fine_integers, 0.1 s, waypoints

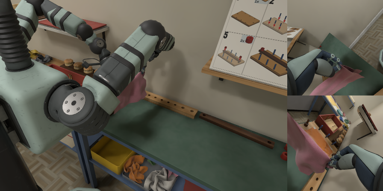R 580 -47 213, 0 0 -100, 0 100 0, 0, tips 13 33 105, 18 42 106, 4 40 106, -11 39 102. L 374 -53 214, -1 0 -100, 0 100 0, 0, tips 14 -35 102, 23 -42 104, 4 -39 105, -11 -38 102. Base. Camera -161 -537 694, 69 44 -58, 55 -84 2
57951,-4683,21340,40,31384,31,0,1285,3314,10549,1775,4225,10552,380,4023,10628,-1056,3858,10239,37423,-5257,21403,8,-31354,33,0,1423,-3480,10206,2296,-4166,10436,370,-3886,10547,-1097,-3820,10225,0,0,0

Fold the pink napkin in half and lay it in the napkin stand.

58765,-2632,23472,187,31371,55,0,1573,6260,9075,1585,2529,9785,416,3107,10117,-1056,3851,10239,38085,-3377,23383,12,-31333,4,0,1569,-5215,9367,1663,-3325,9936,427,-3066,10062,-1095,-3872,10222,1,17,3
